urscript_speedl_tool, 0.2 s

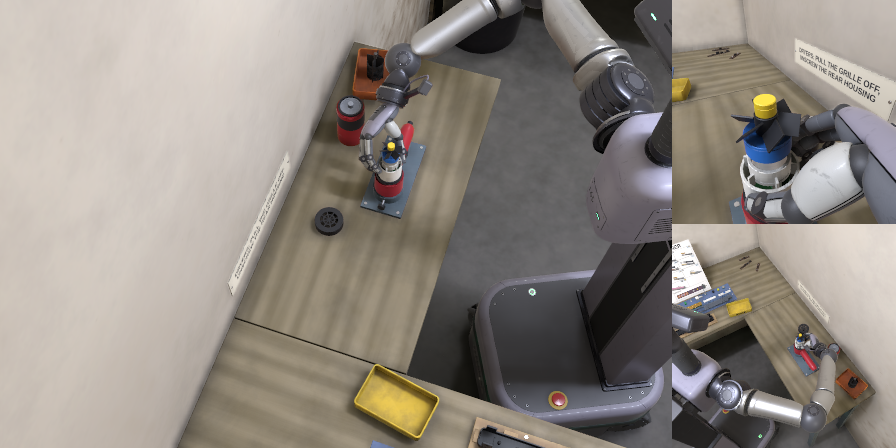R 68 1372 861, 31 64 -70, -91 -1 -41, 40, tips 12 11 104, 17 63 105, 3 64 105, -11 59 102. Camera 1480, -2 88 47, 100 3 0

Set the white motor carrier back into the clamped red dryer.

speedl(in_tool([0.000, 0.007, 0.000, 0.07, 0.01, -0.06]), a=5)
rq_move(176)
set_thumb([0.000, 0.000, 0.000])
set_index([0.000, 0.000, 0.000])
set_middle([0.000, 0.000, 0.000])
set_ring([0.000, 0.000, 0.000])
